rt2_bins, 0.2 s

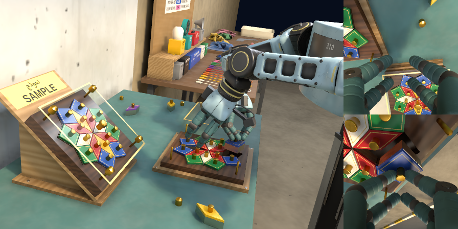R 332 11 97, -6 42 -91, -99 -15 0, 9, tips 18 -13 131, 19 13 131, -19 7 129, -19 -8 129. L 496 192 173, 37 -21 -91, 50 87 0, 22, tips 18 19 132, 19 -19 131, -19 -18 131, -19 18 131. Base. Camera 659 967 522, -11 -93 -36, -99 8 10

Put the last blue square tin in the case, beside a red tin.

0 128 128 127 128 128 128 255 128 128 128 128 128 128 128 128 128 128 128 128 128 128 128 128 128 128 206 128 128 128 128 128 128 128 128 128 128 128 128 128 128 128
